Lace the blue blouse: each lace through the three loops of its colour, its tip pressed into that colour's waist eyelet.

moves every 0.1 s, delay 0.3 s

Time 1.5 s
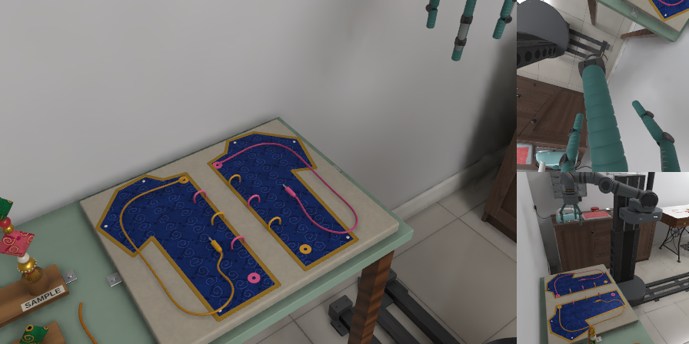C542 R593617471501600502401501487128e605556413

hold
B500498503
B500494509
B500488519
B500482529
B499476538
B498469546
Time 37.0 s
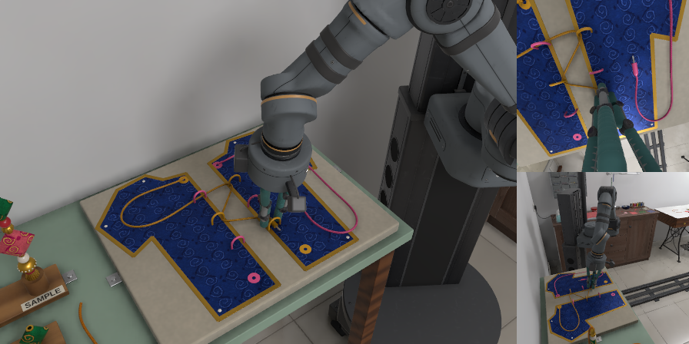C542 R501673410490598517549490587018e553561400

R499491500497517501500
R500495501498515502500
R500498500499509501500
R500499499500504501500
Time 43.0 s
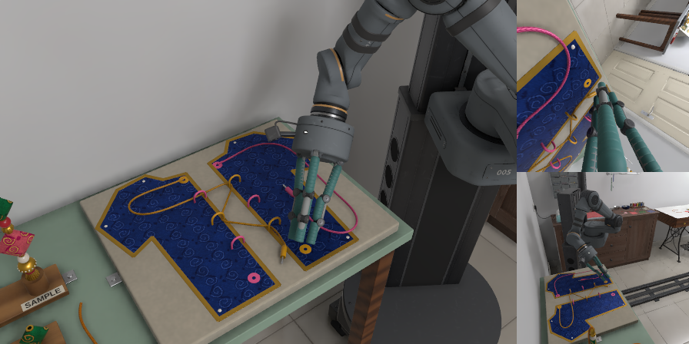C542 R515666392477567429572463442022e563569428

R485509501500491500500
R483511501500489500500
R488511501500492500500
R493509501500496500500
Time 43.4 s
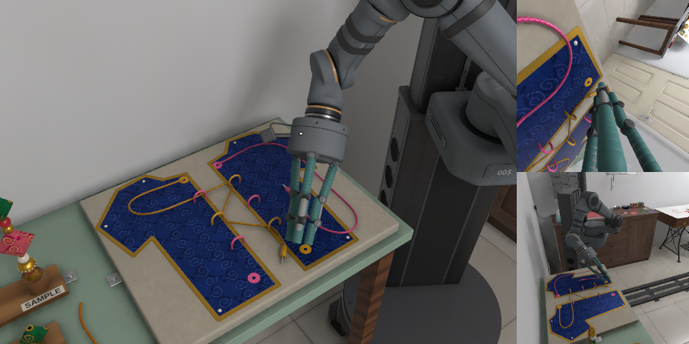C542 R514667392480567429575463445022e560571428

R498506500
R500504500500500501485
hold
hold
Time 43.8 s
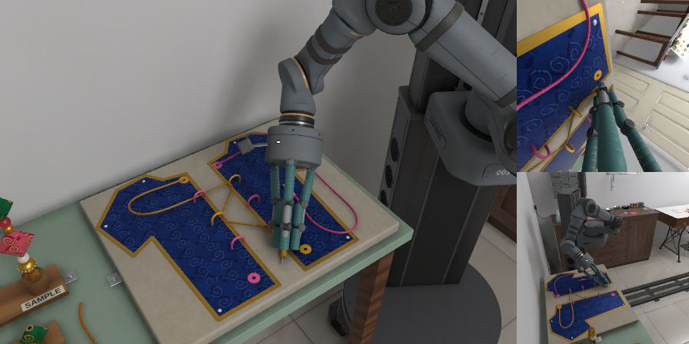C542 R508671392490567427581463454022e551577429

hold
R500501499
hold
R500500499
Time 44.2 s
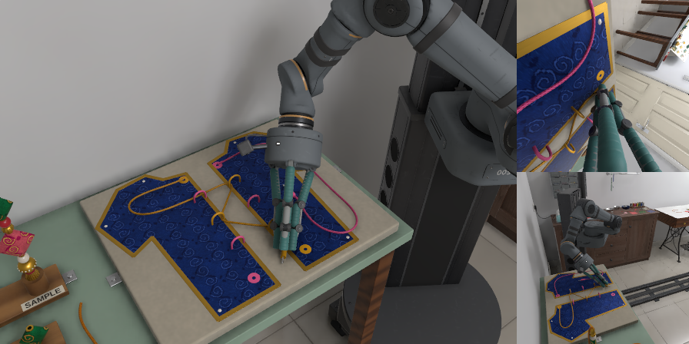C542 R508672392489567427581463454013e550578429

R501498498501498502500
R502494496501495505500
R505488493503492511500
R509483488504488516500
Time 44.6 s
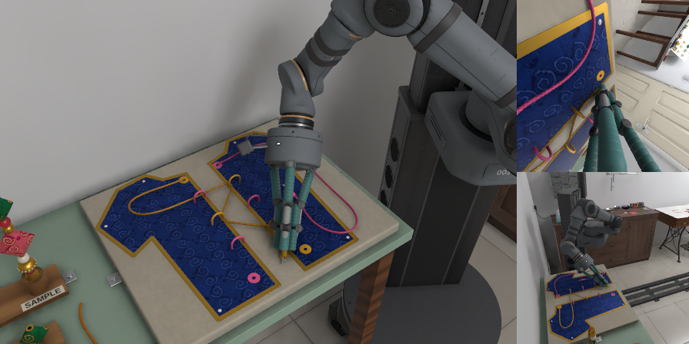C542 R508672392489567427581464454011e551578429

R514481480505484520500
R517481475506481523500
R519481472507480525500
R521481470508479525500
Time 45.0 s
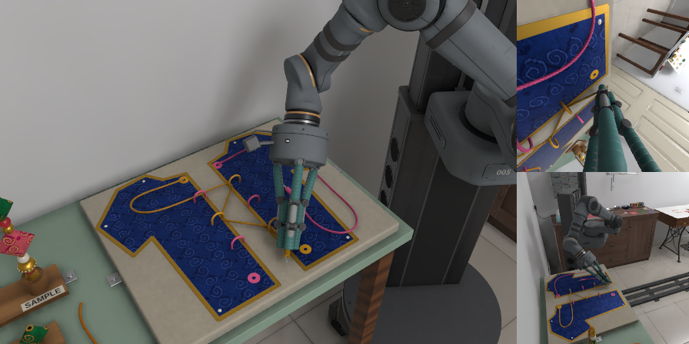C542 R511667388487569428592482466011e558571424

R521481470508479524500e533476478
R521481470508479524500e531476479
R520481470509479524500e534479480
R521481469509478524500
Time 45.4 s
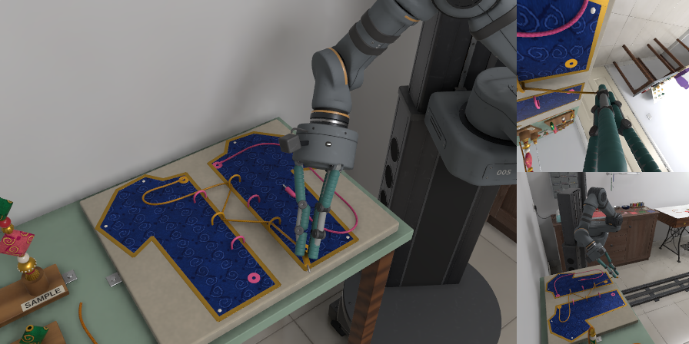C542 R520658376482571432598521496011e573562414

R522481469509478524500
R520482472510479523500
R515486481511479523500
R509493493511478523500
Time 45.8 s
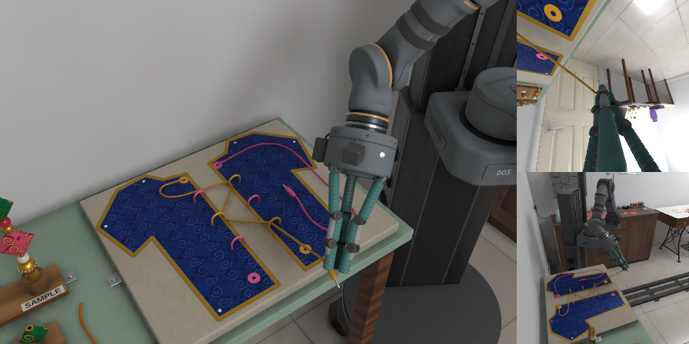C542 R529650362477572435580552530011e589554406

R499503512510478522500e503497503
R490512530511478522500e488499507
R485519540512478522500e479502511
R483521545513478522500e474505514
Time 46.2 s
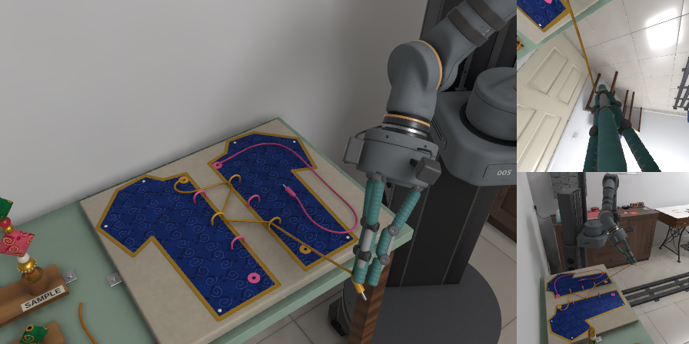C542 R535645356472573438543567560011e598551405

R483521547514478522500e473507517
R483521545514478521500e474509520
R484521541514479520500e474510520
R487519535512482517500e475510519
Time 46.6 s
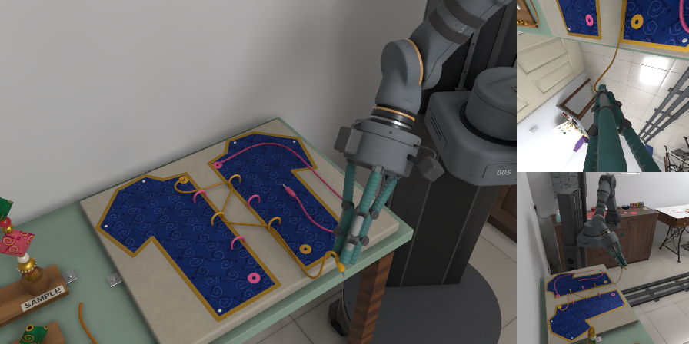C542 R529652372467574441504563577011e590553409

R490518527509487512500e481509516
R493515519507491509500e486507512
R496511511505495506500e489504507
R498507505503497503500
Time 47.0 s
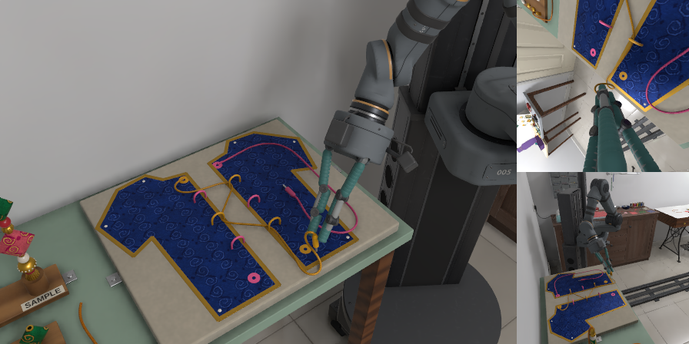C542 R522661389463574444463543582011e579557418

R499503502
R500501501
R500500501
hold
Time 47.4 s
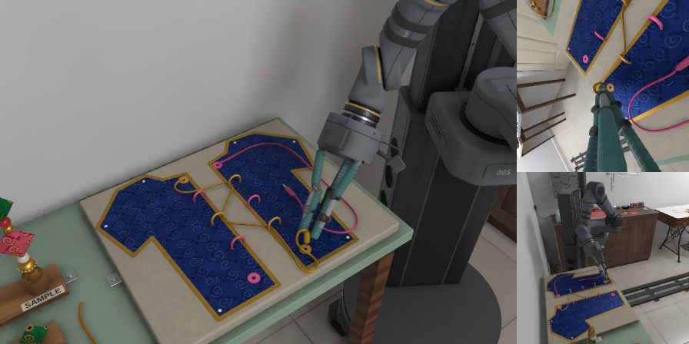C542 R520666395461575446452533581011e574560422

hold
R500502500e493500502
R499504501500500501500e492500503
R499505501e493502504
R501505500e495503503
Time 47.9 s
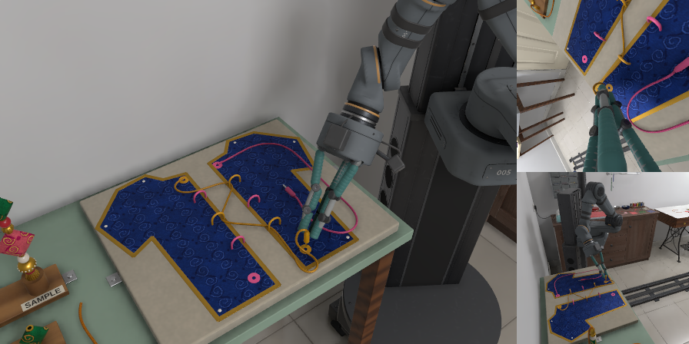C542 R520666396461575446452533581011e574560422

R501505500e497503502
R500504500e496503502
Re498501501
hold
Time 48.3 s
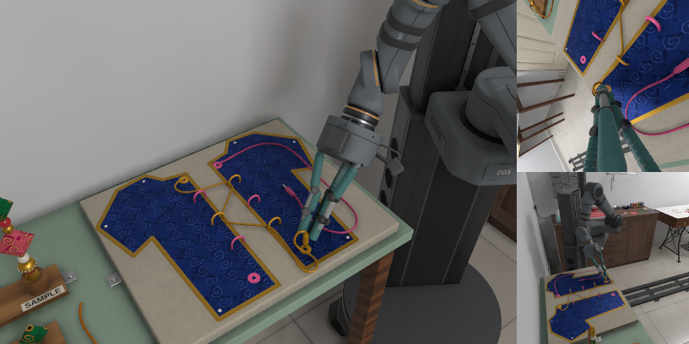C542 R520669396460574446451533581011e570561424

hold
hold
R500502500
R500503500
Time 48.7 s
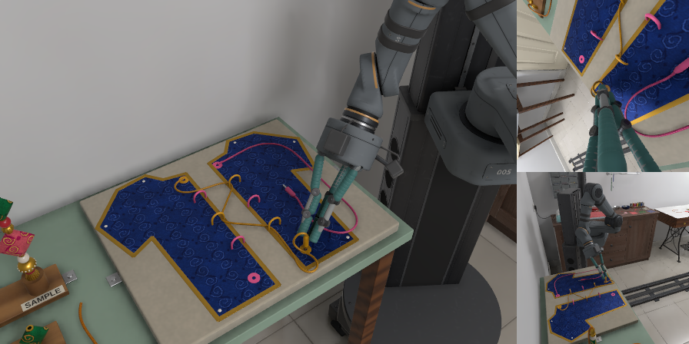C542 R520669396460574446451533581011e570561424

R500504500
R500505500
hold
hold
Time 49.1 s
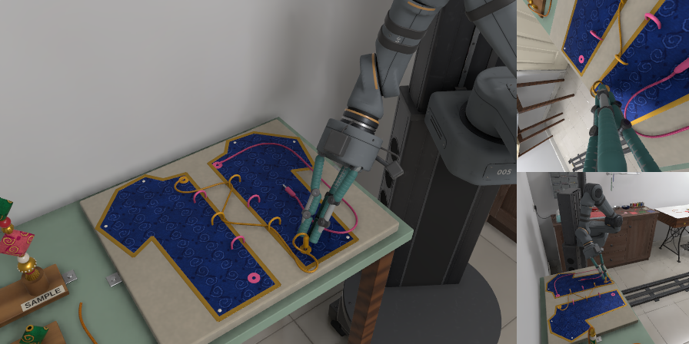C542 R520670396460574446451533581011e570561424

R500500500
R500500500500500500510
R500499500500500500506
hold
hold
